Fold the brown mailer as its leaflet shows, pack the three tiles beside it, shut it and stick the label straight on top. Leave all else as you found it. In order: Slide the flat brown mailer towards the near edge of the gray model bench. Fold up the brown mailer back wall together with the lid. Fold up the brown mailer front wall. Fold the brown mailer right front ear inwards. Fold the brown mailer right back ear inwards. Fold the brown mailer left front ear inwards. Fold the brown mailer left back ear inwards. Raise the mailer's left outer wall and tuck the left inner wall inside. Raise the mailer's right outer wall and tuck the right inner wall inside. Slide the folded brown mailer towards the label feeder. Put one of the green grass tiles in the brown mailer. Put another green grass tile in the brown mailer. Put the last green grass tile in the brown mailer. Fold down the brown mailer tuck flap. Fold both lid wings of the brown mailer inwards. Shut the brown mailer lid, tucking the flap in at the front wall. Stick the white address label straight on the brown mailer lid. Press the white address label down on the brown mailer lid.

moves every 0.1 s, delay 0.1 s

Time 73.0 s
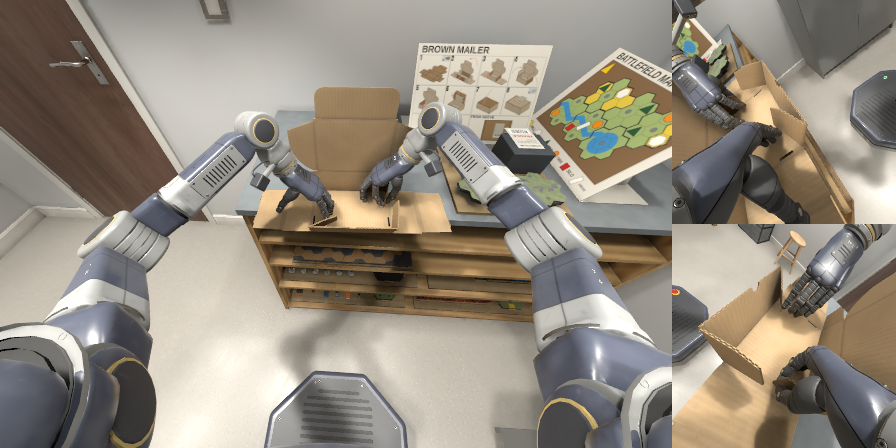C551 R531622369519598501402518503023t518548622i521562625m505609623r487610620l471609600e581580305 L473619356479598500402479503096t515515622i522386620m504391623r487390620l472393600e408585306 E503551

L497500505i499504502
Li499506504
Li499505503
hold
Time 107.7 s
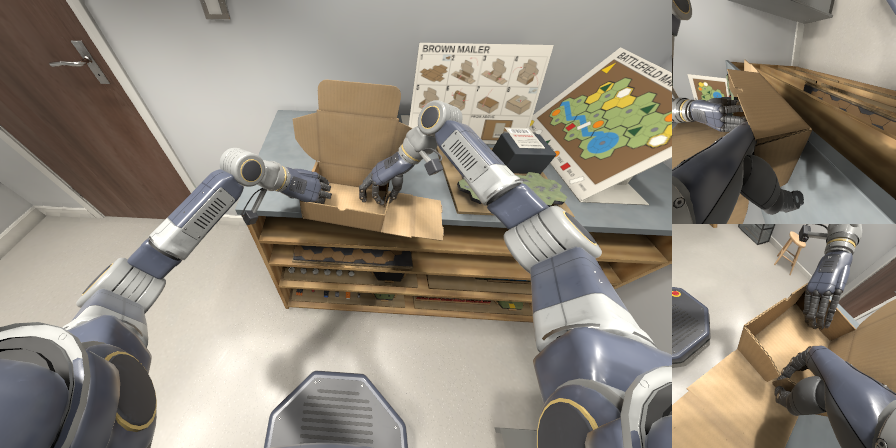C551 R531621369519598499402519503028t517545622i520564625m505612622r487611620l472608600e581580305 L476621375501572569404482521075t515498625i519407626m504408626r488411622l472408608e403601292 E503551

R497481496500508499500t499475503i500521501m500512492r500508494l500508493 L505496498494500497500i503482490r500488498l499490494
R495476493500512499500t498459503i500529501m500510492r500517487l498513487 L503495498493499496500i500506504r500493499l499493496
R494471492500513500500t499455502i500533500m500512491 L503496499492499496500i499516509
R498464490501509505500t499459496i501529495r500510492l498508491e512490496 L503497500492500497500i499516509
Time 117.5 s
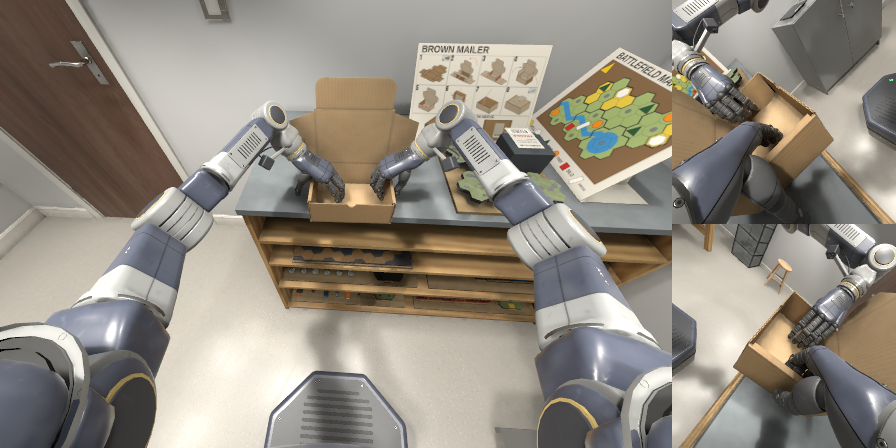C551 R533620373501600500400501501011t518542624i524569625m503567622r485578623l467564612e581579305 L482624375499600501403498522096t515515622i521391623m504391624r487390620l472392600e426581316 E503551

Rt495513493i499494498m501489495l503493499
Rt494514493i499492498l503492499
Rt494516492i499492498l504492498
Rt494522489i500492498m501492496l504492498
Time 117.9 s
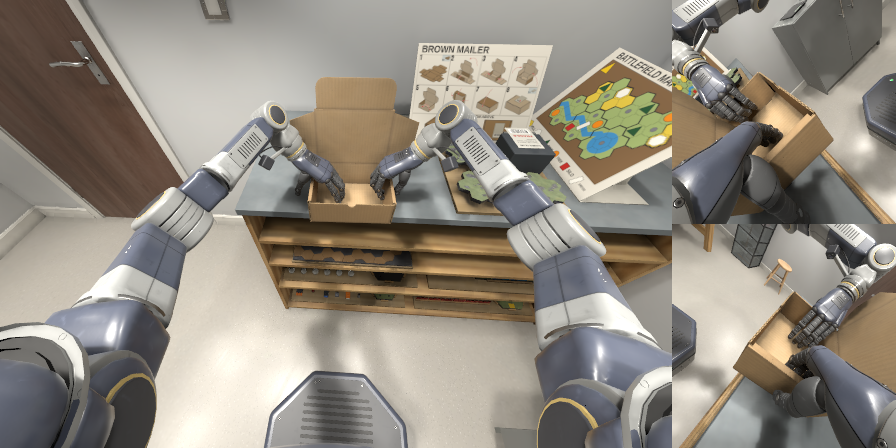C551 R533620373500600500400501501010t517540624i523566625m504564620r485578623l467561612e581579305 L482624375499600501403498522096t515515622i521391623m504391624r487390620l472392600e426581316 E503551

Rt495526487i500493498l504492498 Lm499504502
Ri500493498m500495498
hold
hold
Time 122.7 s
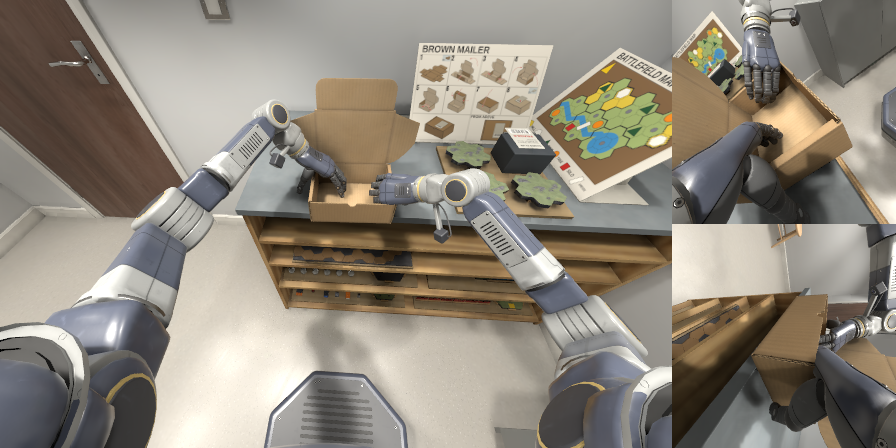C551 R532621372505571570400504502034t515522624i521571625m504571625r487572622l472574609e597602277 L484623379496600500400496503096t515515622i521391623m505393625r487390620l472392600e426581315 E503551

hold
Lm498499500
hold
B502500500
Lm499499500 B504499499
B505499499
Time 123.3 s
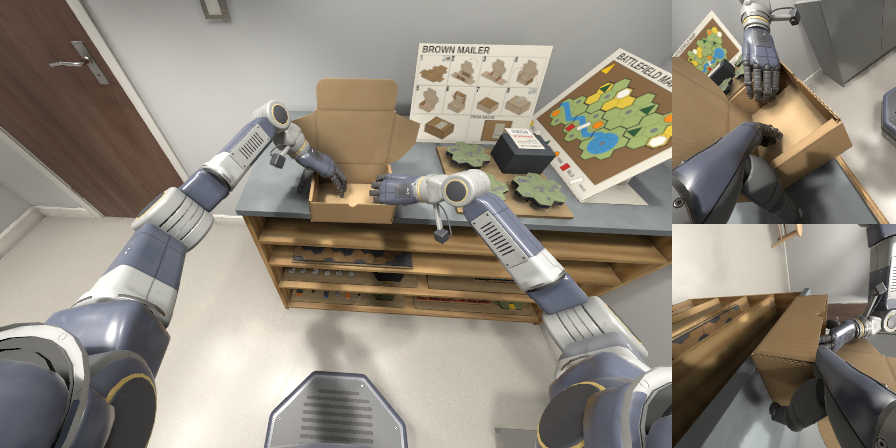C551 R533621372505571570400504502034t515522624i521571625m504571625r487572622l472574609e597603277 L484623379496600500400496503096t515515622i521391623m503392624r487390620l472392600e426581316 E503551

Lm500499500 B506499499
B507499499
B508498499
B509498499
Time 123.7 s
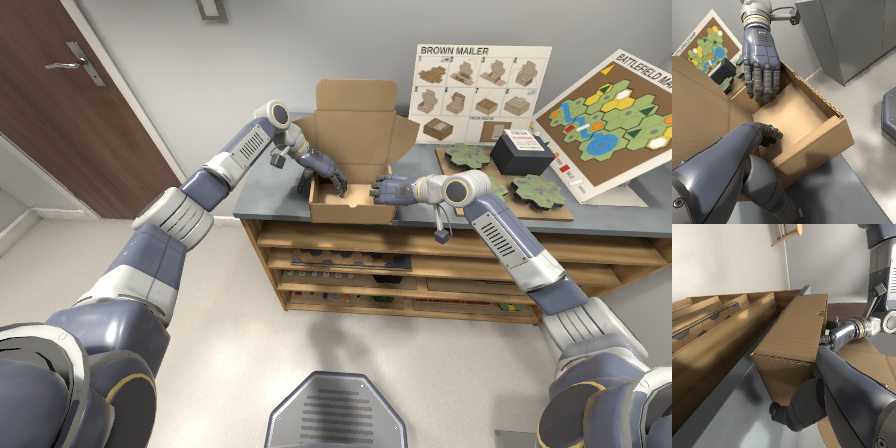C551 R533621372504571571400504502034t515522624i521571625m504571625r487572622l472574609e597603276 L484623379496600500400496503096t515515622i521391623m503391624r487390620l472392600e426581315 E503551

B509499499
B509499499
Lm501500500 B510498499
B510498499
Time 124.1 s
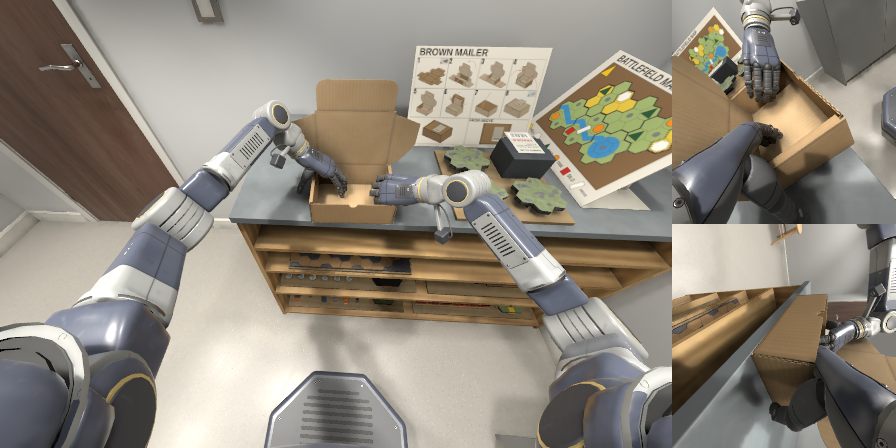C551 R533621372504571571400504502034t515522624i521571625m504571625r487572622l472574609e597603276 L484623379496600500400496503096t515515622i521391623m503390624r487390620l472392600e426581315 E503551

B510498499
B510498499
B509498499
B508499499
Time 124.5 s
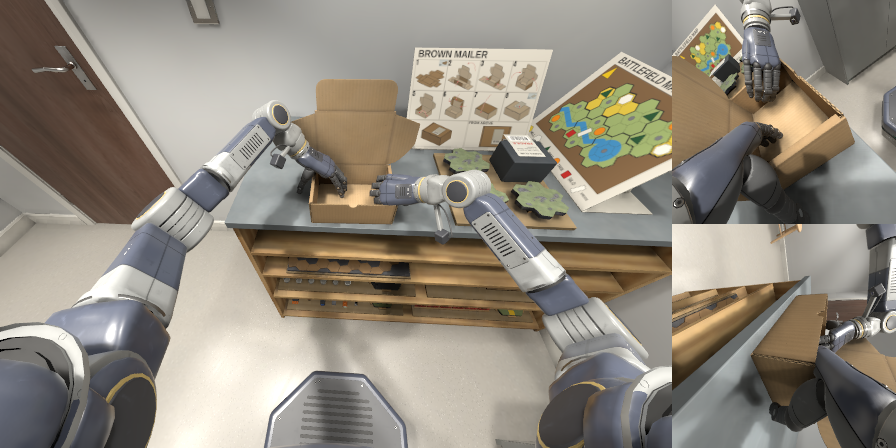C551 R533621372504571571400504502034t515522624i521571625m504571625r487572622l472574609e597603276 L484623379496600500400496503096t515515622i521391623m504390623r487390620l472392600e426581315 E503551

B508499499
B507499499
Lm499500500 B506499499
B504499499
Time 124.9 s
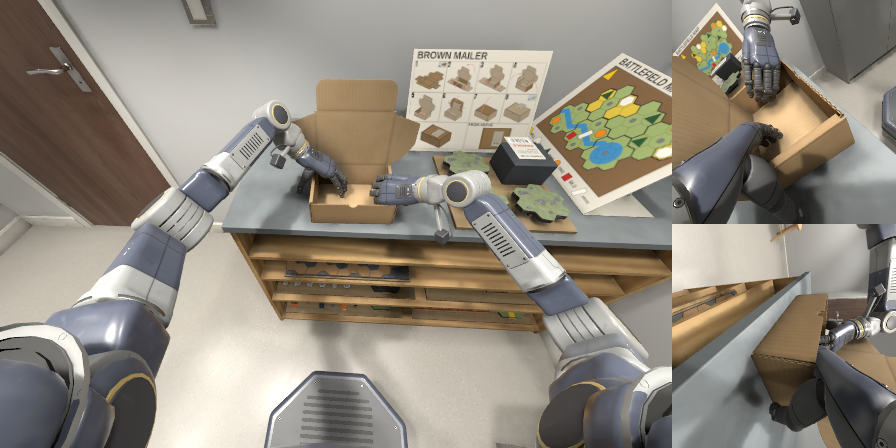C551 R533621372504571571400504502034t515522624i521571625m504571625r487572622l472574609e597603276 L484623379496600500400496503096t515515622i521391623m504390623r487390620l472392600e426581315 E503551

B503499499
Lm500501501
hold
B501500500
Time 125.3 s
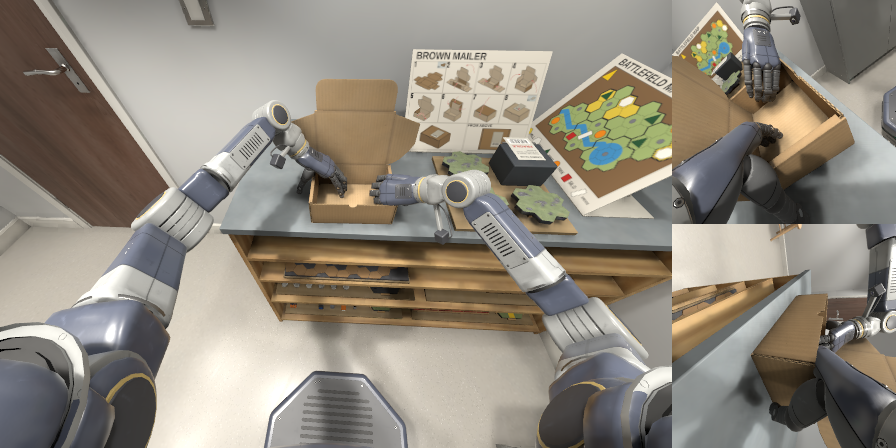C551 R533621372504571571400504502034t515522624i521571625m504571625r487572622l472574609e597603276 L484623379496600500400496503096t515515622i521391623m504391623r487390620l472392600e426581315 E503551

B503499500
B504499500
B505499499
B507499499
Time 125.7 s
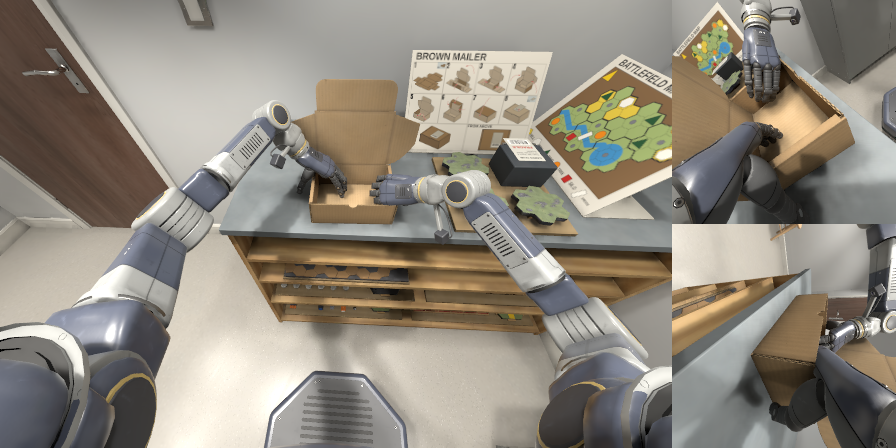C551 R533621372504571571400504502034t515522624i521571625m504571625r487572622l472574609e597603276 L484623379496600500400496503096t515515622i521391623m504391624r487390620l472392600e426581315 E503551

B508499499
B509498499
Lm499501500 B509498499
B510498499
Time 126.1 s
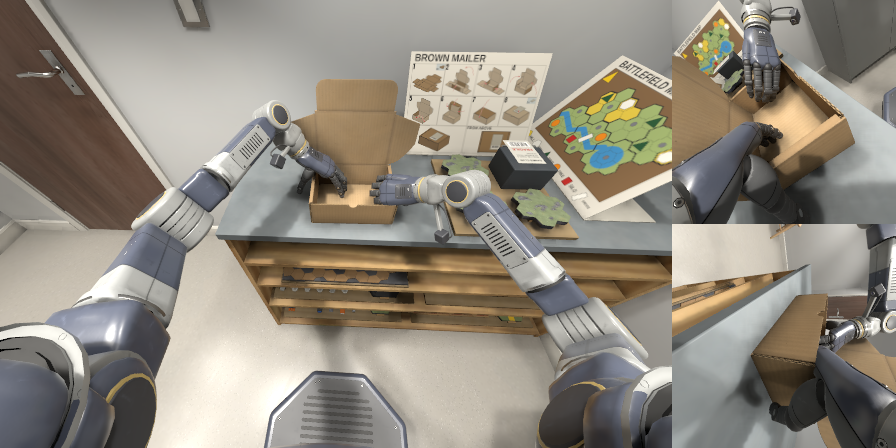C551 R533621372504571571400504502034t515522624i521571625m504571625r487572622l472574609e597603276 L484623379496600500400496503096t515515622i521391623m504390624r487390620l472392600e426581315 E503551

B510498499
B510498499
B509499498
B509499498
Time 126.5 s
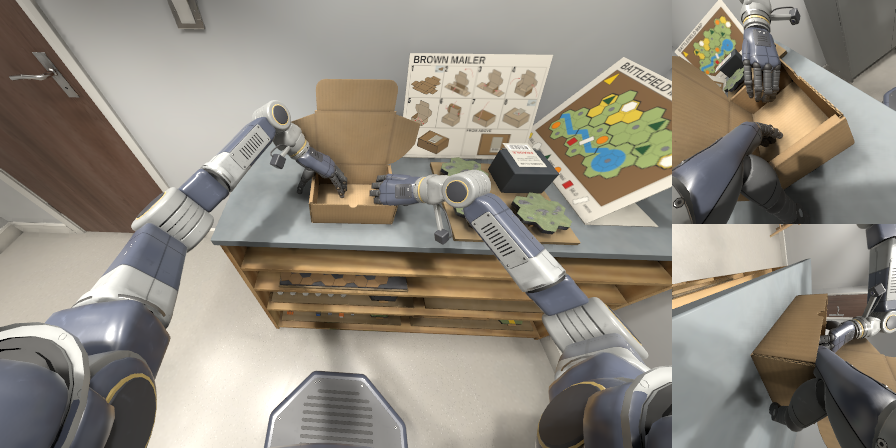C551 R533621372504571571400504502034t515522624i521571625m504571625r487572622l472574609e597603276 L484623379496600500400496503096t515515622i521391623m504390623r487390620l472392600e426581315 E503551

B509498499
Lm500501501 B508498500
B506499499
B505499499
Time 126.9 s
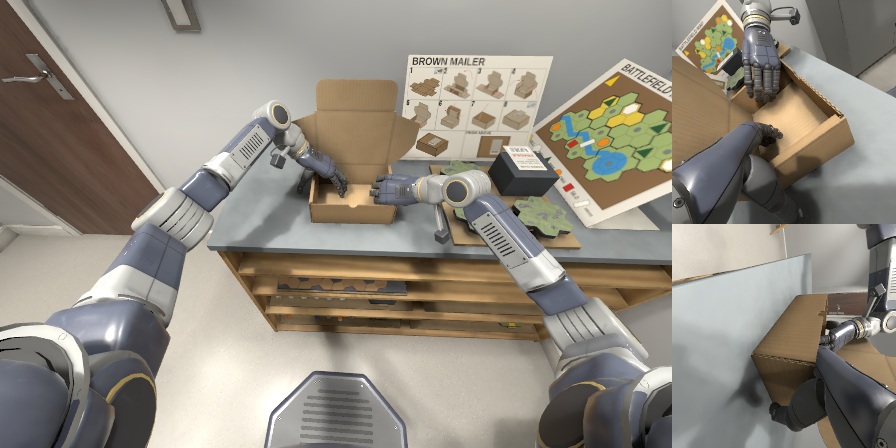C551 R533621372504571571400504502034t515522624i521571625m504571625r487572622l472574609e597603276 L484623379496600500400496503096t515515622i521391623m504390624r487390620l472392600e426581315 E503551

B504499499
B503499500
hold
B502500500
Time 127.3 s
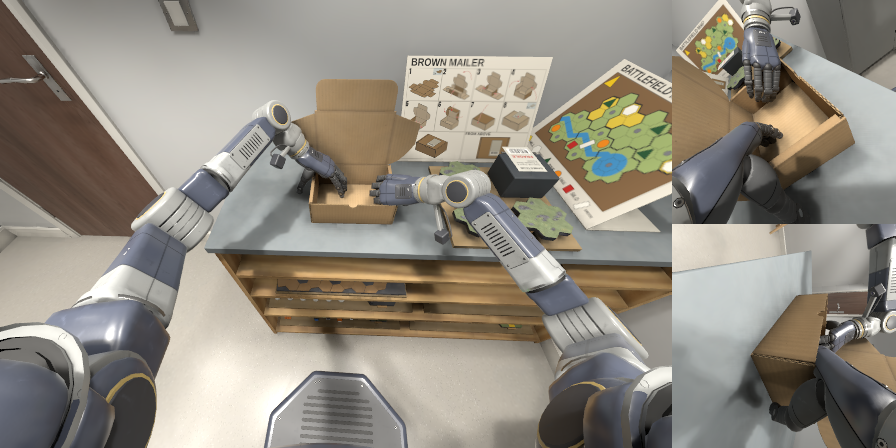C551 R533621372504571571400504502034t515522624i521571625m504571625r487572622l472574609e597603276 L484623379496600500400496503096t515515622i521391623m504390624r487390620l472392600e426581315 E503551

B504500499
B506499499
B507498499
B507499499
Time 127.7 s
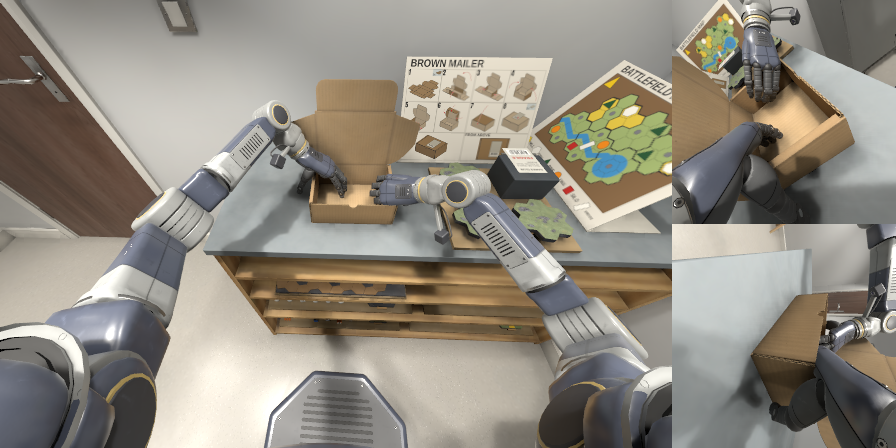C551 R533621372504571571400504502034t515522624i521571625m504571625r487572622l472574609e597603276 L484623379496600500400496503096t515515622i521391623m504390624r487390620l472392600e426581315 E503551

hold
hold
hold
hold
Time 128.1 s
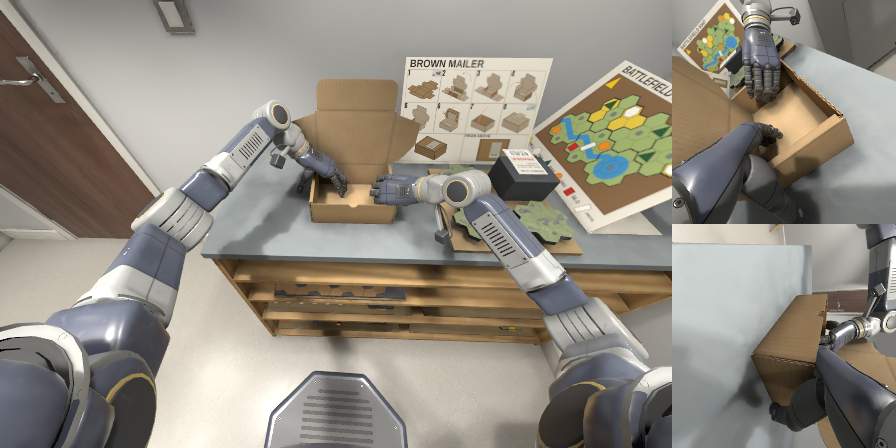C551 R533621372504571571400504502034t515522624i521571625m504571625r487572622l472574609e597603276 L484623379496600500400496503096t515515622i521391623m504390624r487390620l472392600e426581315 E503551

hold
R500500500500500500500 L500500500500500500500 E499500
Lm500503501 E484494
E457484
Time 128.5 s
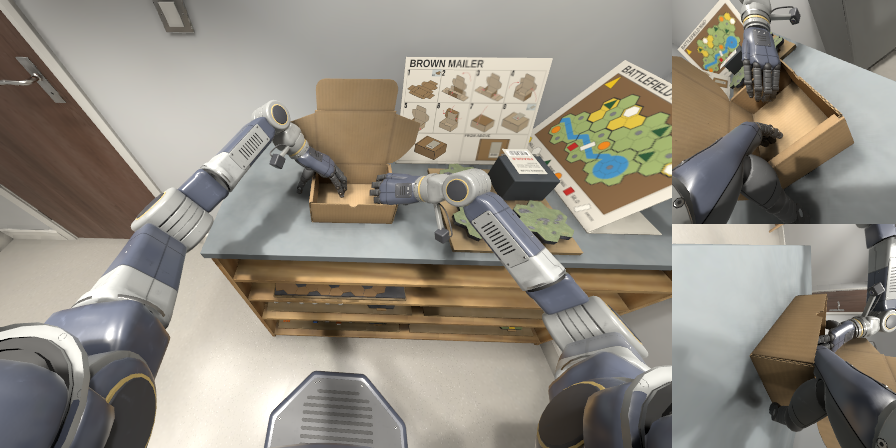C551 R532621372504571570400504501034t515522624i521571625m504571625r487572622l472574609e597602277 L483623379496600500400496502096t515515622i521391623m504390624r487390620l472392600e426581315 E503551

Lm501502500 E430473
E418468
E429472
E455483
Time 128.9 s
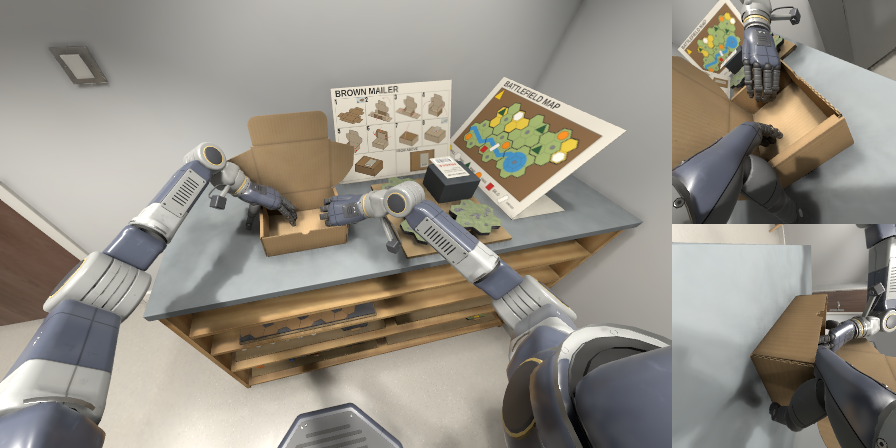C545 R491623375484571569404504473034t515522624i521571625m504571625r487572622l472574609e580605302 L443625368496600499403496474096t515515622i521391623m504391624r487390620l472392600e405583290 E487545

hold
hold
hold
hold
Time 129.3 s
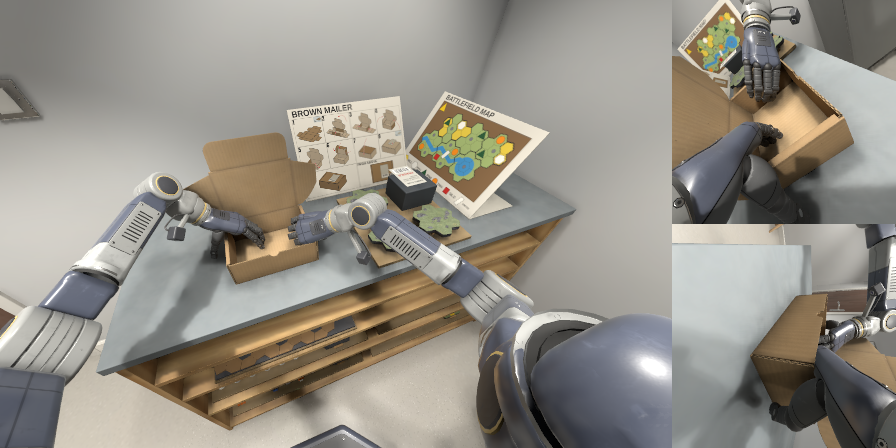C543 R475624373477571566407504463034t515522624i521571625m504571625r487572622l472574609e572606310 L428626360496600499407496464096t515515622i521391623m504391624r487390620l472392600e399584279 E481543

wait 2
R500489499t500494500i500507500m500507500r500506500l500506500 L500488498t500494503i500506503m500506502r500508501l500507505
R501478499500500500500t500485500i500515500m500515500r500513500l500515500 L501476498t500488503i500512503m500511502r500514501l501512507
R501474498495500497500t500478500i500522500m500520500r500521500l501518499 L502467494500499499500m500511501r500512501
R501477498490501494500t501477501i500525500m500524501r500522501l501519495 L504463490501498498500t500491501i500510500m500512500r500513500
